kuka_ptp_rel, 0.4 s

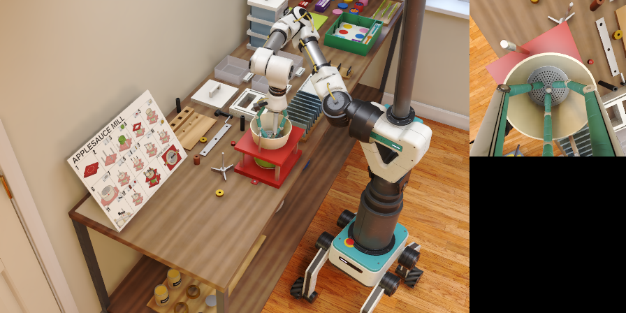R joints 72 127 -35 138 -61 91 -24, 263 -375 914, 4 -5 -100, -70 -71 1, 23, tips 0 -17 199, 15 9 199, -16 10 199. Torso joints 155. Base. Camera 1379 442 2119, -54 -48 -69, -67 75 0

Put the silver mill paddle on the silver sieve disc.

PTP_REL {A1 -0.77, A2 0.20, A3 3.87, A4 -2.10, A5 2.65, A6 2.56, A7 -0.61}
GRIP(23.3)
